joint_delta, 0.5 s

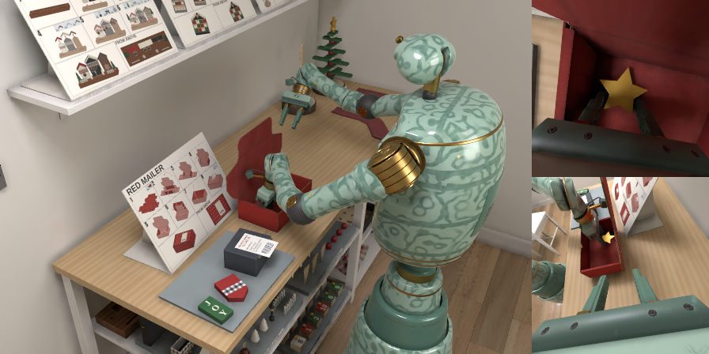R joints 65 16 -1 43 108 -137 -36, 611 -242 225, 0 71 -71, 100 0 0, 43. L joints 52 6 -62 67 63 -98 79, 538 40 23, 21 -1 -98, -1 -100 0, 54. Torso joints 359. Base. Camera -242 1354 1143, 43 -72 -54, -86 -52 1

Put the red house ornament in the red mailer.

R499500500501501499501500 L507510513547530442536501
